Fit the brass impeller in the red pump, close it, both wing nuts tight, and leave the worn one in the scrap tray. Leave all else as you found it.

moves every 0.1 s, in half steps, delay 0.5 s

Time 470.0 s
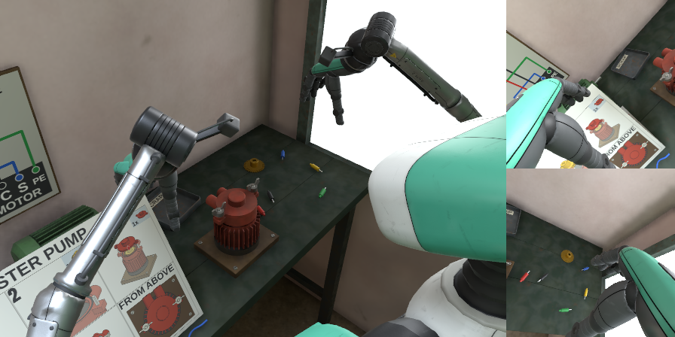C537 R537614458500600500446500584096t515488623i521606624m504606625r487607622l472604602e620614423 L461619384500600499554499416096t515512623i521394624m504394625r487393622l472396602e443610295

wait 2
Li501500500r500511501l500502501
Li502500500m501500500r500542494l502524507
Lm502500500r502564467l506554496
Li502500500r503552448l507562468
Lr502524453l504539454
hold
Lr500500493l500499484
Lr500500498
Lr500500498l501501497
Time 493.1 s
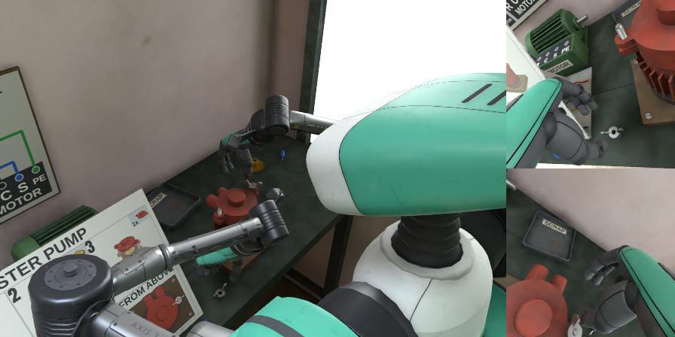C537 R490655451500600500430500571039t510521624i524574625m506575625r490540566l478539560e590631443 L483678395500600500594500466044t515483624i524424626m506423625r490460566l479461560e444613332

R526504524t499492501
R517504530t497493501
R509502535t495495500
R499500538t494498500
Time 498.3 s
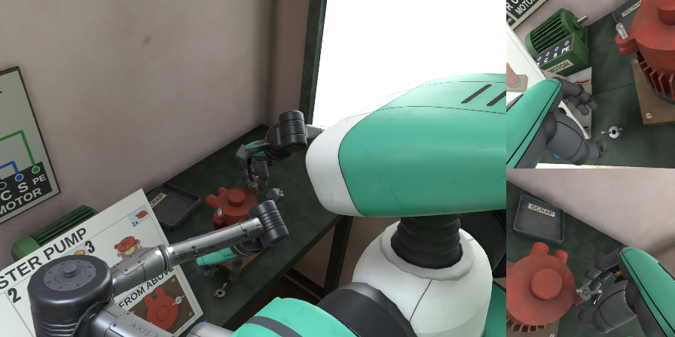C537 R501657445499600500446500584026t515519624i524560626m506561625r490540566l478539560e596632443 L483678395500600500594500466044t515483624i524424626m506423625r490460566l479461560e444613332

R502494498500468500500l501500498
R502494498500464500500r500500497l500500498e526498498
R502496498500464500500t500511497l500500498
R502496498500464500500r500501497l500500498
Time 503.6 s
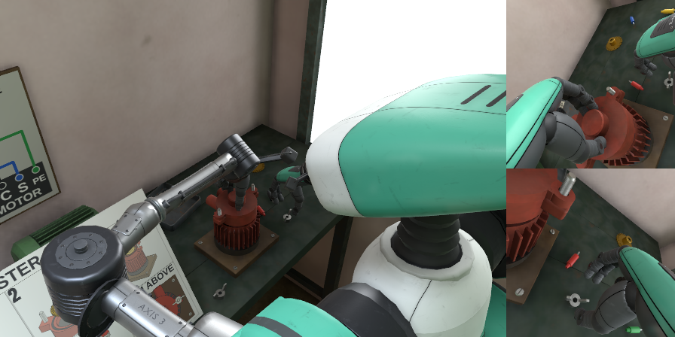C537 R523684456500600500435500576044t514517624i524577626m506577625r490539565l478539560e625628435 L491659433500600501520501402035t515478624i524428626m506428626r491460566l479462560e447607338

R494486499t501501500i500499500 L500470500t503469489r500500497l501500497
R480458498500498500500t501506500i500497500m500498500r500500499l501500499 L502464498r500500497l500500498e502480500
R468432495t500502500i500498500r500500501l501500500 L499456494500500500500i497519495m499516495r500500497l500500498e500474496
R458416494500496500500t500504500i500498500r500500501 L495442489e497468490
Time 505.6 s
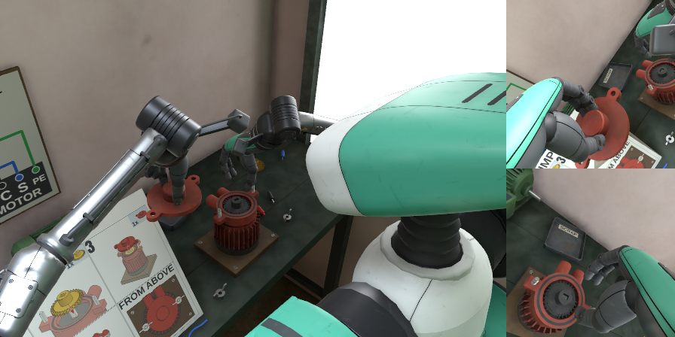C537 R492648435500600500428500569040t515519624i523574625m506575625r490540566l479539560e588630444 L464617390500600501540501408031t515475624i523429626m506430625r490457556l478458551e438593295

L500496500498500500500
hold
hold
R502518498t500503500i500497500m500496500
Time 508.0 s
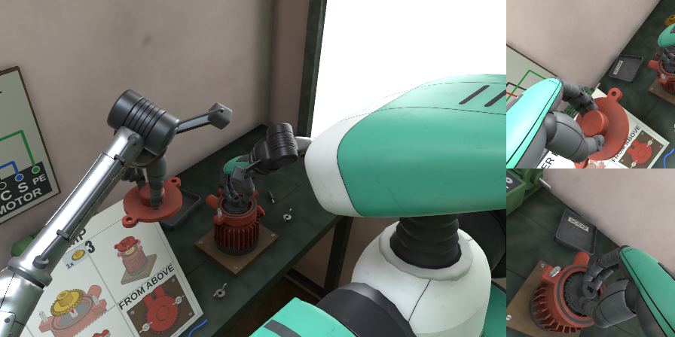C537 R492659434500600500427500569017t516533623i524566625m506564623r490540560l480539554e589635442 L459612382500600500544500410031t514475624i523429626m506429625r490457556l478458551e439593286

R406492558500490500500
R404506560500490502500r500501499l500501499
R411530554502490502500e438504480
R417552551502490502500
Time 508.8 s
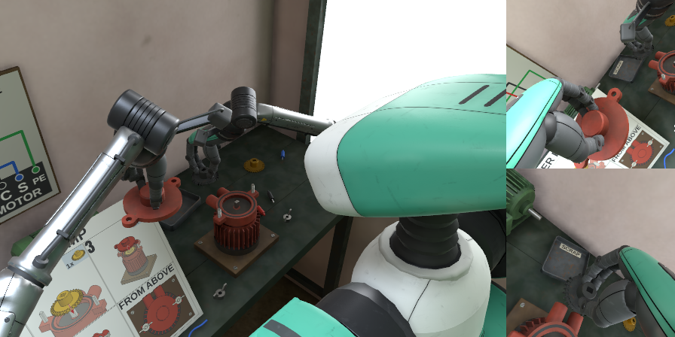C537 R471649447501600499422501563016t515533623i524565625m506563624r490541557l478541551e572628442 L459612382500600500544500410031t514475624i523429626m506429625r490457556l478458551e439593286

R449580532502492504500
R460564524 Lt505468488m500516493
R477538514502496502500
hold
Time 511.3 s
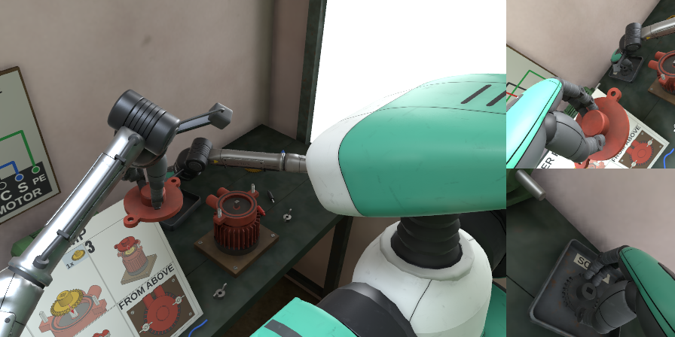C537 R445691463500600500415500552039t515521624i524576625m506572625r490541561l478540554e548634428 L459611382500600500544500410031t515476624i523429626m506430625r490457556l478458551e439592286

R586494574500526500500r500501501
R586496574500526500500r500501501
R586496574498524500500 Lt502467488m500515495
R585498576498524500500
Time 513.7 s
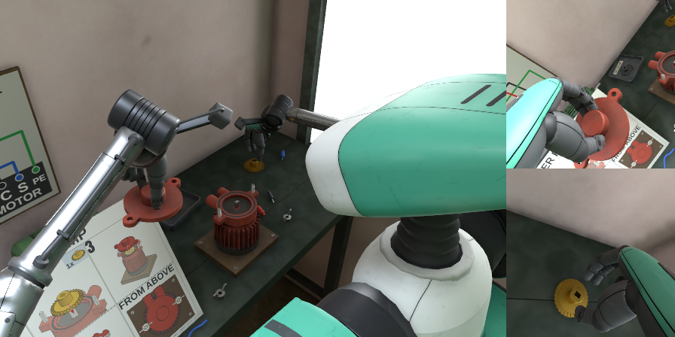C537 R503684513500600500459500591038t515521624i524572625m506574625r490541566l479539560e585631444 L459611382500600500544500410031t515476624i524429625m506430625r490457556l478458551e439592286

Rt500504500i500498500m500496500
Rt500500499
Rt500508498i499497499m500498499r500500499l501500499
Rt501514496i499493498m500494498r500500497l501500497
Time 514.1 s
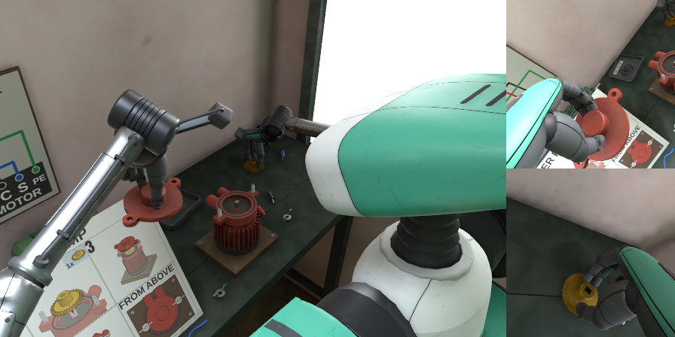C537 R503692513500600500459500591027t515526624i524568625m506569625r490540566l479538560e584633443 L459611382500600500544500410031t515476624i524429625m506430625r490457556l478458551e439592286

R502496500t501517495i499491498m499492497
R502474498i499492498r500500497
R500446496t501510497i499494498m500495498r500500497l500500498
R496426478502496500500t501511497l500500498
R494422455500490500500t502512497i499493498m500494498r500500497l500500498
R490424433500484500500t502514496i499492498m500493497r500500497l501501498
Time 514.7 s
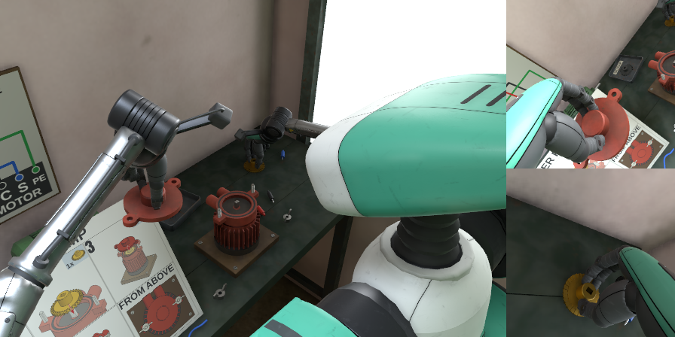C537 R503692513499600500459500591018t515531624i523565625m506563625r490540565l479539559e584634443 L459611382500600500544500410031t515476624i524429625m506430625r490457556l478458551e439592286

R489428421500482500500t502515495l501501498
R488430415498482500500i498491498r499501497l500501498
R490430413498482500500l500500498
R488430413498480500500
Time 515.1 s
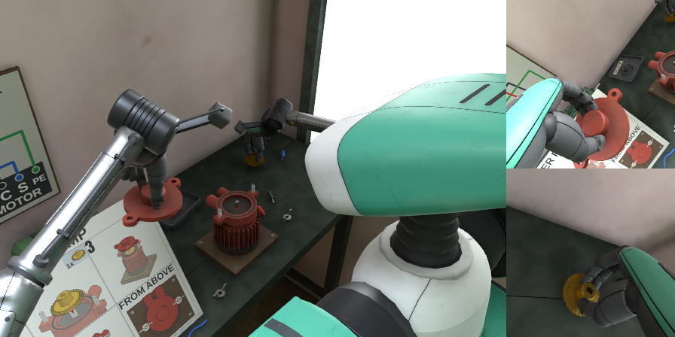C537 R503684511500600500458500591017t515531624i524564625m506563625r491540562l479539556e587631444 L459612382500600500544500410031t515476624i524429625m506430625r490457556l478458551e439592286

R488430413498480500500r500501499l500501499
R488430413498480500500
R490430413498480500500
R488432413498480500500r500501499l500501499
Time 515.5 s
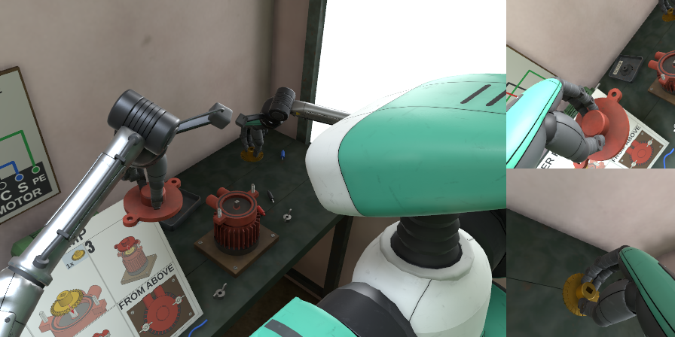C537 R501669496500600501448499586016t515532624i524564625m506562625r490541559l479540553e594627445 L459611382500600500544500410031t515476624i524429625m506430625r490457556l478458551e439592286

R486436410500480500500
R487452402500480498500
R487470396498478498500
R486496394498478500500
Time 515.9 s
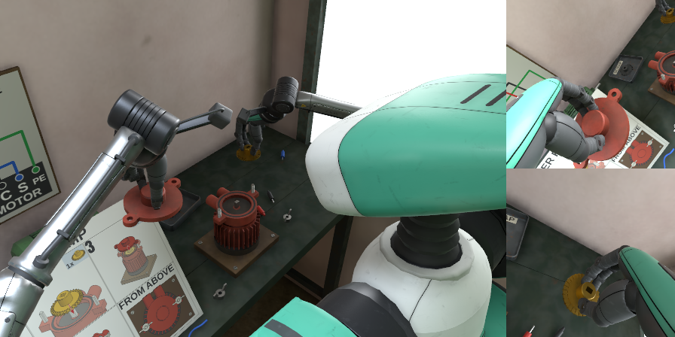C537 R498656479499600501437499578017t515532624i524564626m506562625r490542557l478541551e597623445 L459612382500600500544500410031t515476624i524429625m506430625r490457556l478458551e439592286

R485516396498480500500 Lt505467487i498518495m499515494
R488530409498482500500
R491534427500486500500
R494540455500492500500
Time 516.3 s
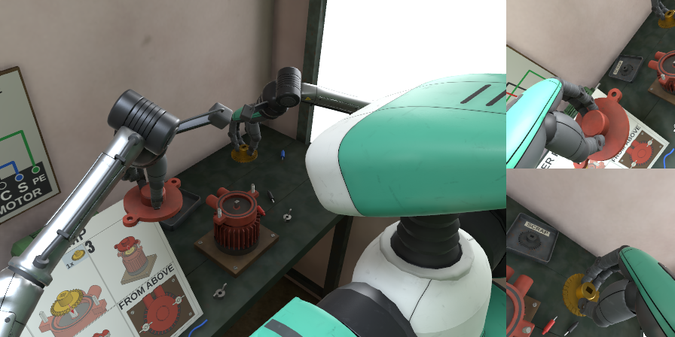C537 R495644460500600501427499568017t515532624i524564626m506562625r490542556l478542551e596620446 L459611382500600500544500410031t515476624i524429625m506430625r490457556l478458551e439592286

R498540482
R500526496
hold
hold
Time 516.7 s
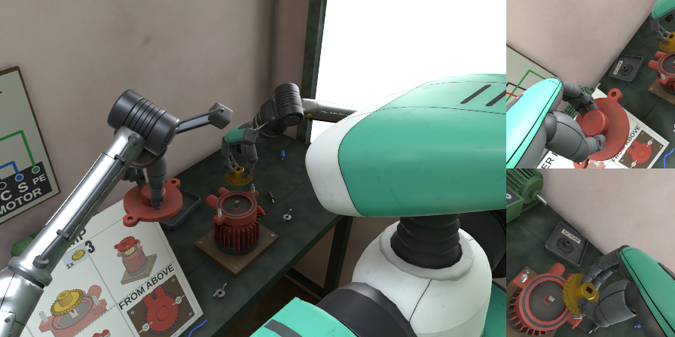C537 R492646440500600500418500557017t515532624i524564626m506562625r490542556l478542551e593622446 L459611382500600500544500410031t515476624i524429626m505430625r490457556l478458551e439592286

R502498498 Lt503467488
hold
R502506498500504500500
R502512498500508500500
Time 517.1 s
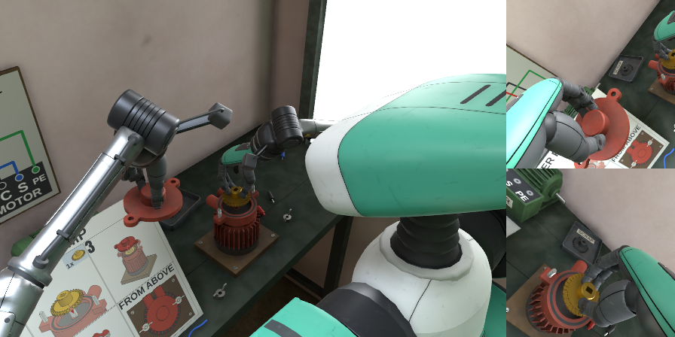C537 R491654434500600500416500554017t515532624i524564626m506562625r490542556l478542551e592625445 L459611382500600500544500410031t516475624i524429626m505430625r490457556l478458551e439592286

R502516498
R500512498
R500510498 Lt502467487
R502510498
hold
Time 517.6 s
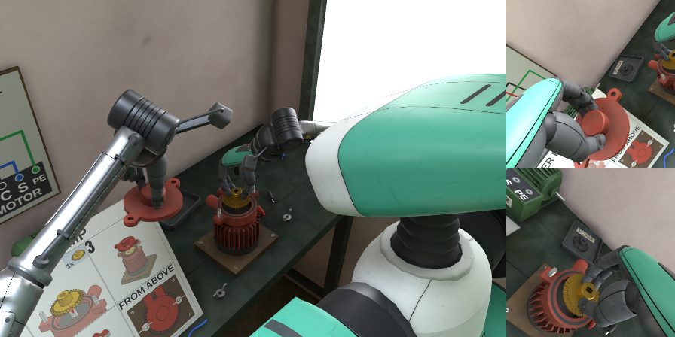C537 R492655434500600500417500556017t515532624i524564626m506562625r490542556l478542551e593625445 L459611382500600500544500410031t516475624i524429626m505430625r490457556l478458551e439592286

hold
hold
hold
R500504498
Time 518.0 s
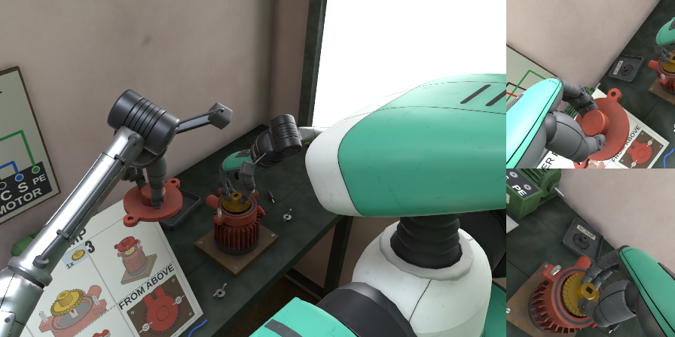C537 R492658434500600500418500557017t515532624i524564626m506562625r490542556l478542551e593626445 L459611382500600500544500410031t515475624i524429626m505430625r490457556l478458551e439592286

R500510498
R502514498
R502514498t501511497i499493498m500495498
Rt500504499i500497499m500498499
Rt500499500i500501500m500501500
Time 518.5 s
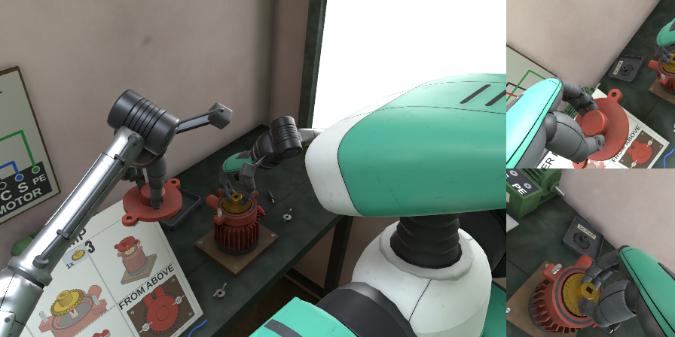C537 R492658434500600500418500557017t515532624i524564626m506563625r490542556l478542551e593627445 L459612382500600500544500410031t514475624i524429626m505430625r490457556l478458551e439592286

Ri500502500m500502500
Rt500498500i500503500m500502500
Rt500498500i500503500m500502500
Rt500494500i500507500m500506500r500499502l500499501
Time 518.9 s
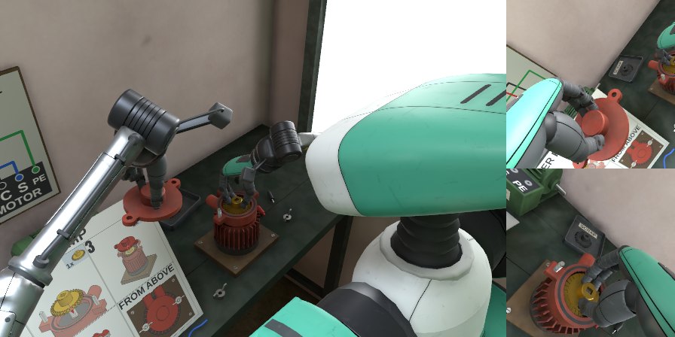C537 R492661434499600501418499557017t515531624i524564625m506563625r490542556l478542551e593628445 L459611382500600500544500410031t514475624i524429626m505430625r490457556l478458551e439592286

Rt500490500i500509500m500509500r500497503l501497503
Rt500489500i500509500r500498506l500499504
Rt501491500i500507500l501498504
R500494500t501494501i500504501l500499505 L505502509
R502470500r500500502 L519516530500504500500
R503446506t500493501m500502500r500500502l500500503 L535532553500508500500
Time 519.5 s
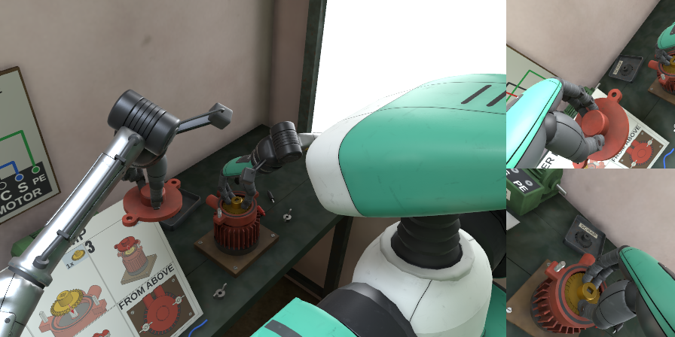C537 R492661433500600500418499557025t515528624i524568625m506568625r490542557l478542551e593628445 L459611382500600500544500410031t514475624i524429626m505430625r490457556l478458551e439592286

R506436527t500498500i500498500m500501500r500500502 L546544572502510500500
R511442551t500502500r500500502l501500501 L551550581502512500500
R521458576500498500500t500504500r500500502 L555554585500512500500e502502587
R534474587m500499500e548488498 L555554585500512500500e506504587
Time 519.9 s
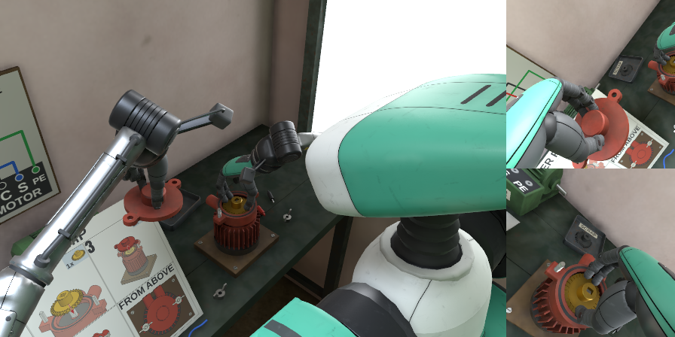C537 R492660433500600500418500557041t515519624i524576625m506574625r490540562l478539557e593628445 L459612383500600500544500410031t514475624i524429626m505430625r490457556l478458551e439592286

R557492583500498500500e569494492 L555552583502512500500e512508585
R572514567500496500500 L555554583502512500500e516514586
R575542541 L555552583502512500500e522516586
R566572520500496500500 L555552581502512500500e525520581
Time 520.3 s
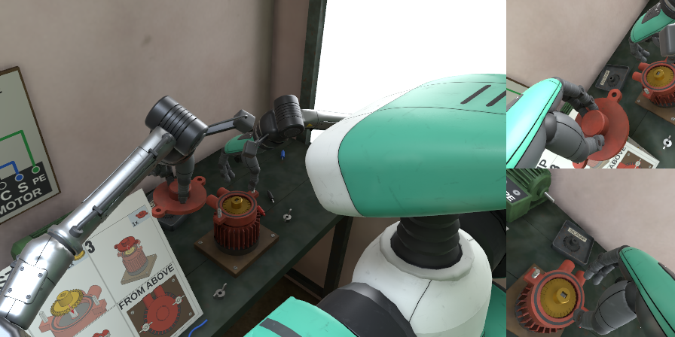C537 R493648440500600500418500557044t515516625i524575626m506575625r490540565l479539559e594623446 L469622398500600500536500407031t514475624i524429626m505430625r490457556l478458551e437593300

R556590503 L553550581502512500500e531520579
R547594496500498500500 L546550572502510500500e532520569
R545596492500498500500 L532548551502508500500
R541592492500496500500 L518538528
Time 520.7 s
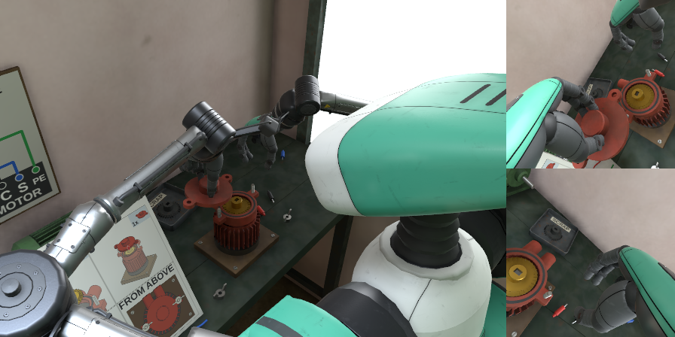C537 R505649456500600500416500555041t515519625i524575626m506574625r490540566l479539559e607621444 L479634415500600499529499404031t514475624i524429626m505430625r490457556l478458551e440595318

R537582491 L505520509
R527560494
R514532497
Lt505467488i498519495
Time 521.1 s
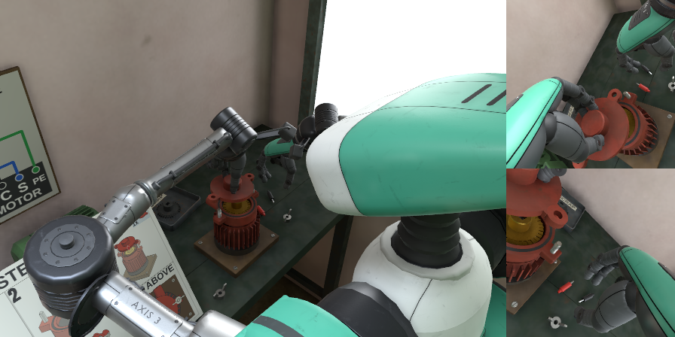C537 R516667457500600500415500553041t515519625i524575626m506574625r490540566l479539559e621621439 L489646431500600499521499402031t514475624i524429626m505430625r490457556l478458551e446599335

hold
R500498498
hold
hold
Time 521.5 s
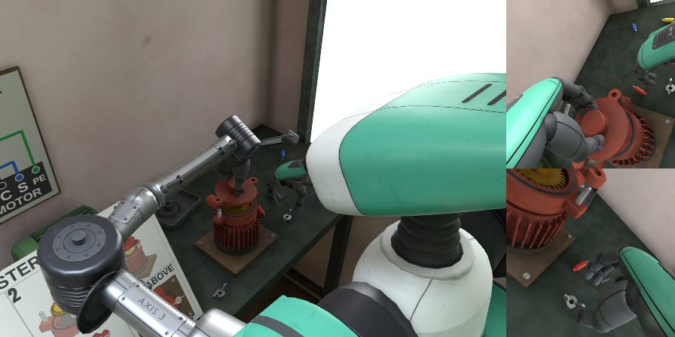C537 R523682456500600500415500552041t515519625i524575626m506574625r490540566l479539559e628621435 L491650433500600500520500402031t514475624i524429626m505430625r490457556l478458551e448602338

L500494500
R500498498
L500494498
hold
hold
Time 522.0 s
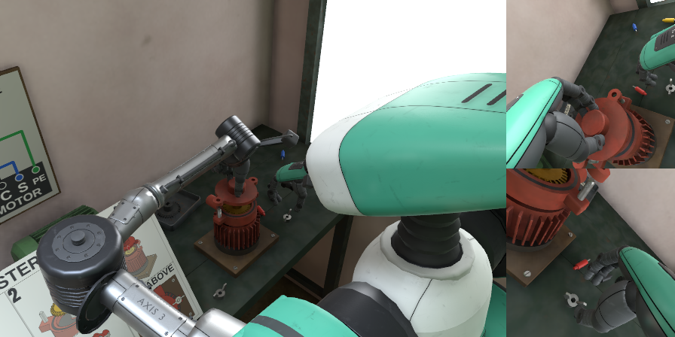C537 R523683456500600500415500552041t515519625i524575626m506574625r490540566l479539559e628621435 L491650433500600500520500402031t515475624i524429626m505430625r490457556l478458551e448602338

R502504498500508500500t500501500i500498500 L500502498507498495500
R504510498500518500500t500505500i500494500m500496501 L500510496509498489500
R506516497500526500500 L498514496507498491500
R506520497500530500500t499505500m500495500 L498510498
R506524497500526500500t500505499i500497499 L502510500
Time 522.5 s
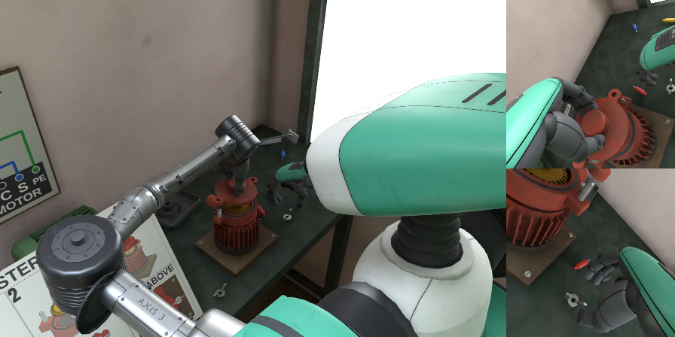C537 R523683456500600500415500552041t515519625i524575626m506574625r490540566l479539559e628621435 L491650433500600500520500402031t515475624i524429626m505430625r490457556l478458551e448602338

R504528496500520500500t500502500i500498500m500497500 L502510500
R502532498t500502499i500498499m500498499
R500532498t500506499i499496500m500496499r500501498l500500499 L500500498
R500520500t500504500i500496500m500495500r500500501l500500501
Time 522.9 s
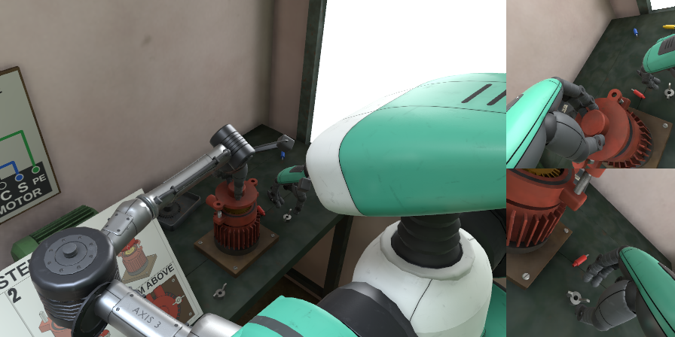C537 R523685456500600500422500563032t516523625i524569626m506571626r490540566l479539559e628622435 L490652433505600504521503402031t515475624i524429626m505430625r490457556l478458551e446605335

R502508500t500508501i500492501m500493501r500500501
Rt500502501i500496501m500496501l500500501
Rt500503500i500495500m500495500
Rt500504499i500497499m500497499
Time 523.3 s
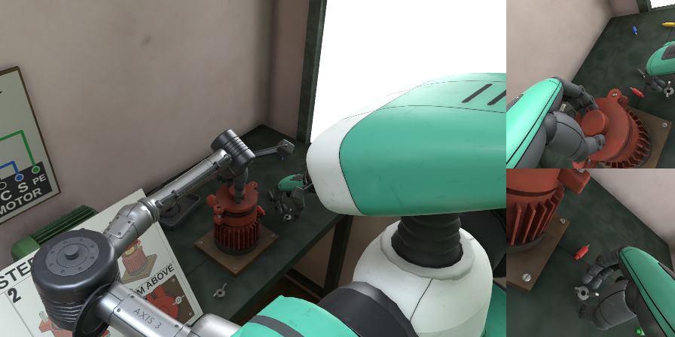C537 R524691455500600500430500572026t515526624i524567625m506567625r490540566l479539559e626625435 L491655433505600504521503402031t515475624i524429626m505430625r490457556l478458551e446606335

Rt501511496i499494497m500495497r500500497l500500498
Rt501517494i498492497m500493496l501500497
Rt502517494r500500497
Ri498491497m500493497r500500497l501501497 L500500498
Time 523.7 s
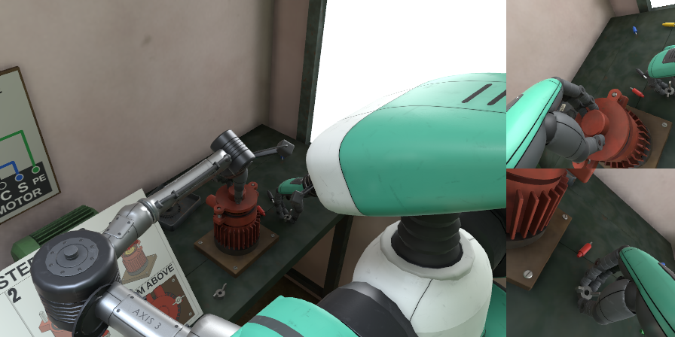C537 R524693456500600500430500572015t515531625i524562626m506562626r490540566l479539560e626626435 L491655433505600504521503402031t515475624i524429626m505430625r490457556l478458551e446606335

Rm499492497r500500497 L500508498
Rr500500497l500500498 L500516500
Rr500500497l500500498 L500518500t504467487m501515495
L502514500t502483495i498510498m501508498
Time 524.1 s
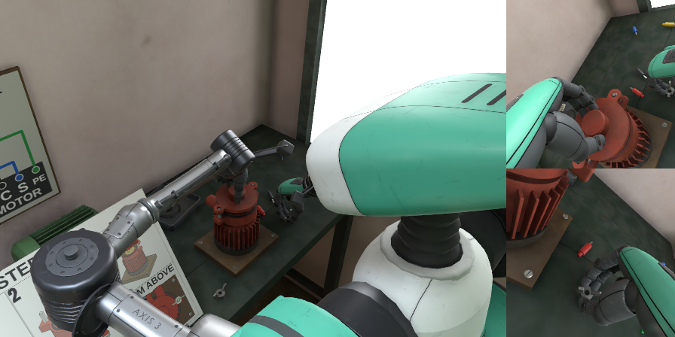C537 R524693455500600500430500572012t515533624i524560625m506560625r490540564l479539558e626626435 L491655433505600504521503402031t515475624i524429626m505430625r490457556l478458551e446606335

Rr500501497l500501498 L502506498t499500500i500501500m499500500
L500498498t500501500i500499500m499500500
Lt500501500i500498500m499499500
Rr499501499l500501498 L500498498t500501500i500498500m500498500
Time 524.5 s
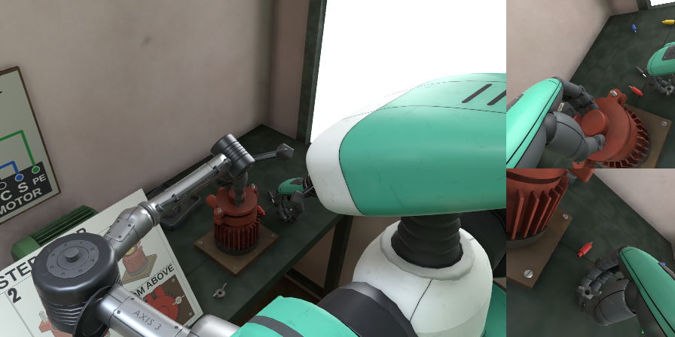C537 R524693455500600500430500572012t515534624i523560625m506560625r490540560l479540555e626626435 L491658433505600504521503402031t515475624i524429626m505430625r490457556l478458551e446607335

Lt500502500i500498500m500498500
Lt500508500i500494500m500493499r500502504l501502502
Rr500501499 Lt501506500i500496499m501494499r500501503l500501503
Li500498499m501497499r500502507l501502506
Lm501501500r500500504l500500504
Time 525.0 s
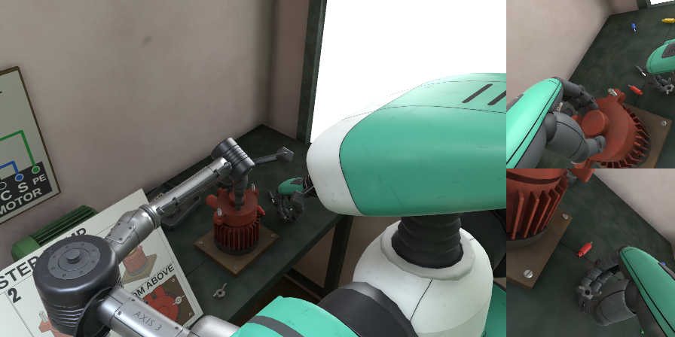C537 R524693455500600500430500572012t515534624i523560625m505560625r490541557l479541552e626626435 L491659433505600504521503402036t514478624i524426626m505427626r490457556l478458551e446608335

L500482498500498500500r500500504l500500502e498486498
L499456494500496500500t500499500m500500501r500501504l500501503e498472496
L496444482500488500500
L493454463498474502500t500491499i499504500m500503499r500501501l501501502
L492472451496464502500t500498500i500502500m500503499r500500501l501500501
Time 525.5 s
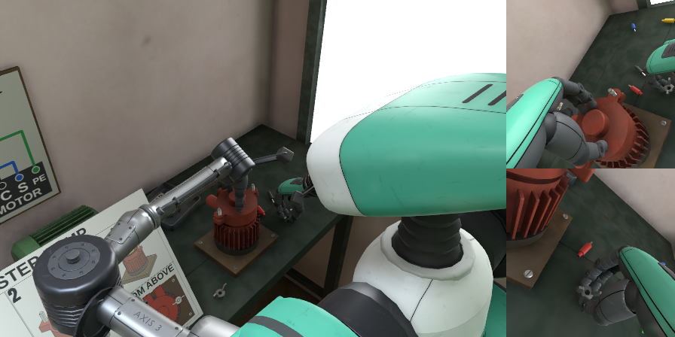C537 R524693455500600500430500572012t515534624i523560625m505560625r490542556l478541551e626626435 L491659433505600504521503402047t515484624i524422625m506421625r490458560l478460554e446608335

L491480447496462502500t500494499i499503500m500504499
R498482500 L491484447496462502500t501486497i499507499m500508498r500500498l500499498
R498454500 L489484447496460502500t500498500i500501500m500501500r500501500l500500501e499474490
R494426497 L489490445496460504500t500505501m500499501r500500501l500500501
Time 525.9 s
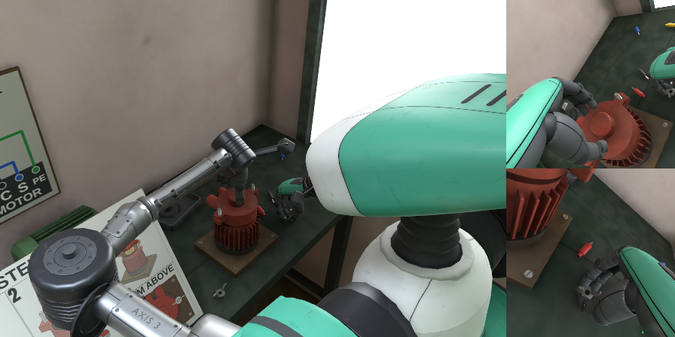C537 R524693456500600500430500572012t515533624i523560625m505560625r490542556l478541551e626626435 L490652431505600505525503403046t515484624i524422625m506422626r490460565l478461558e446604334

R487408493 L489498441496460504500t499510502
R479400488 L487524439496462502500m500498501
R473394488 L486552438496466502500
R471394487 L489580447496478502500
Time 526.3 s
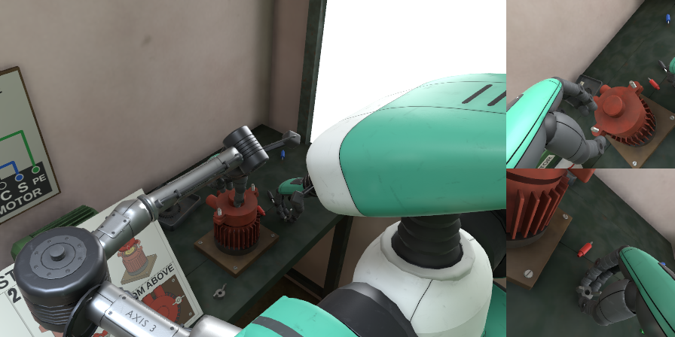C537 R524692455500600500430500572012t515533624i523560625m505560625r490542556l478541551e626626435 L488647421503600504549502413034t515476623i523426625m506427624r490460566l479461559e444600331

R471392487t501515495i499490497r500501500 L492598459496490500500e491538489
R467394485 L493606467498496500500e491542487
R461398482 L495608469e491544487
R446432473500498500500e425496525 L494596473
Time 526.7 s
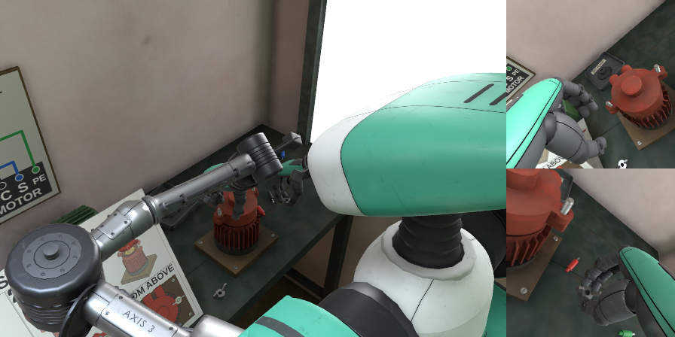C537 R522675454500600500430500572012t515534624i523560625m505560625r490542556l478541551e625622436 L486647409500600502571501430039t515480624i524426625m506426625r490460566l479461560e444598329

R431484464 L496584478
R435522468 L497554486
R456540480 L499526492
R481534490
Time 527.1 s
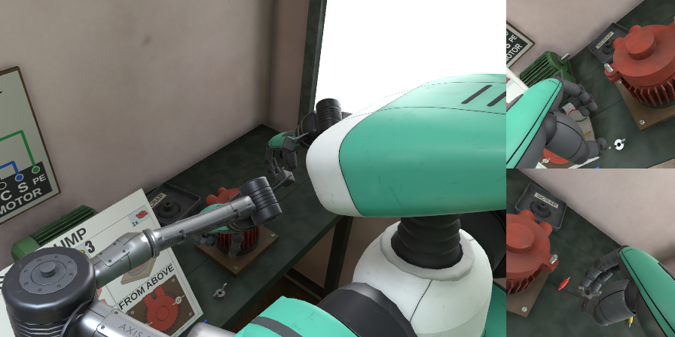C537 R516653451500600500430500572011t515533624i524560626m505560625r490543556l478541551e618621440 L484666400500600500578500438040t515481624i524426625m506426625r490460567l479461560e442605326

L502498500
hold
hold
hold
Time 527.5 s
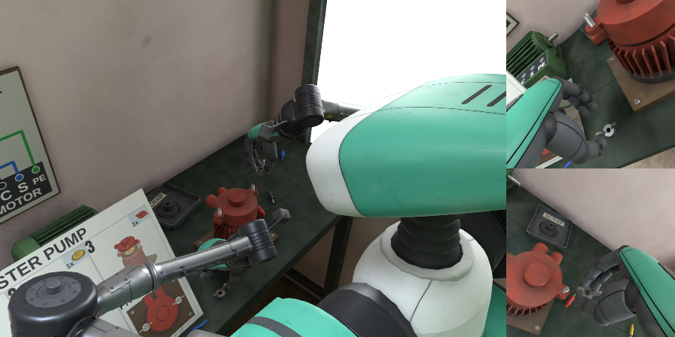C537 R503647445500600500430500571011t515533624i524560626m506560625r490543556l478541551e602623445 L483683395500600500578500438040t515481624i524426625m506426625r490460567l479461560e441613325

hold
R500500500
R500500502 L500500500
hold
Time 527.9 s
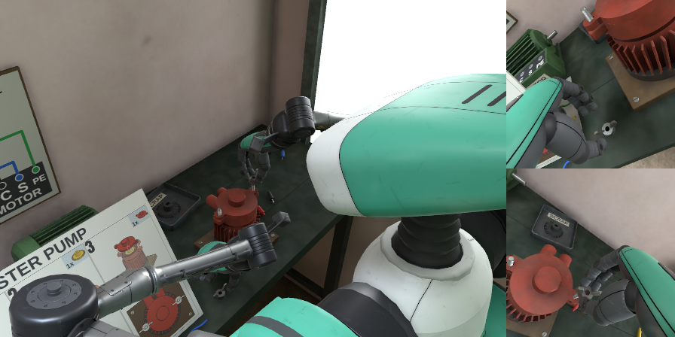C537 R501651444500600500430500571011t515533624i524560626m506560625r490543556l478541551e600625445 L483684395500600500578500438040t515481624i524426625m506426625r490460567l479461560e441614325

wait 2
R500508498 L500516498500498500500t500496500i500502500m500504500
R500516498 L502534498t500494500i500504500m500505500
R500518498 L502540498500498500500t500495500m500505500
R500514500 L502534498t500495500i500504500m500505500
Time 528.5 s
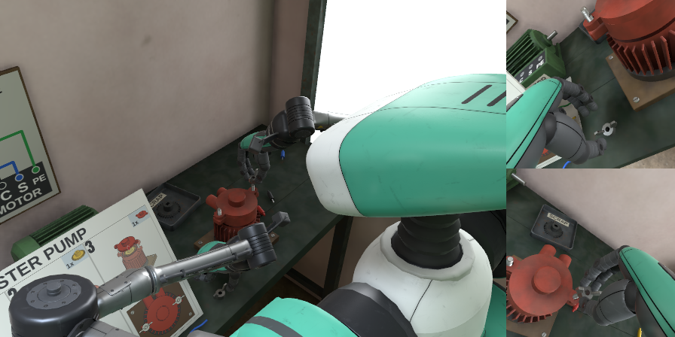C537 R501651444500600500430500571011t515533624i524560626m506560625r490543556l478541551e600625445 L483684395500600500578500438040t515481624i524426625m506426625r490460567l479461560e441614325

R502514500 L500528498i500504500
R502516500 L500526500t500497499i500501500m500502499r500500499l500500499
L500516500t501491498i500503499m500504498r500500497l500500498
R500504500 L500508500t500496500i500503500m500505500r500500499l501500500e502498504
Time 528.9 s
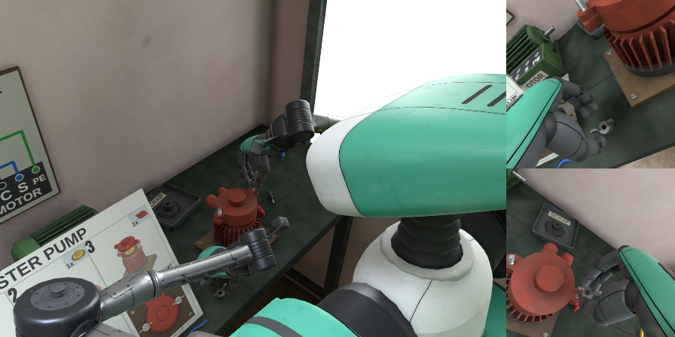C537 R501654444500600500430500571011t515533624i524560626m506560625r490543556l478541551e600625444 L483689395500600500579500439033t515477624i524428625m506429625r490460567l479461560e441615325

Lt500493501i500509501m500503501r500500501l500500501
Rt503516495i497490496m500494498 Lt499500501i500509501m500503501l500500501
Lt500497500i500505500m500505500
Lt500498499m500501500
